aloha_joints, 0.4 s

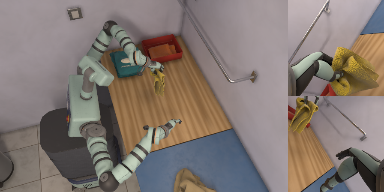R joints 96 110 -58 120 117 -48 25, 534 -283 1042, 30 17 -94, 82 46 34, 81, tips 12 -10 103, 18 89 104, 3 89 106. L joints 149 61 -96 111 110 -92 102, 544 76 1085, 20 11 -97, -98 10 -19, 9, tips 16 -30 105, 18 -51 104, 3 -52 104. Torso joints 118. Base. Camera 249 -884 2265, 12 56 -82, 98 -22 0
[2.606, 1.069, -1.670, 1.931, 1.928, -1.603, 1.781, 0.11, 0.016, -0.030, 0.105, 0.018, -0.051, 0.104, 0.003, -0.052, 0.104, 1.669, 1.919, -1.011, 2.095, 2.045, -0.841, 0.433, 1.00, 0.012, -0.010, 0.103, 0.018, 0.089, 0.104, 0.003, 0.089, 0.106, 0.118, 0.000, 0.000, 0.000]

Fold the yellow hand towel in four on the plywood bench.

[2.630, 0.988, -1.679, 1.951, 1.975, -1.615, 1.873, 0.00, 0.016, -0.053, 0.094, 0.017, -0.038, 0.099, 0.004, -0.045, 0.102, 1.668, 1.919, -1.011, 2.095, 2.046, -0.841, 0.432, 1.00, 0.013, -0.010, 0.104, 0.018, 0.088, 0.104, 0.003, 0.089, 0.105, 0.118, 0.000, 0.000, 0.000]
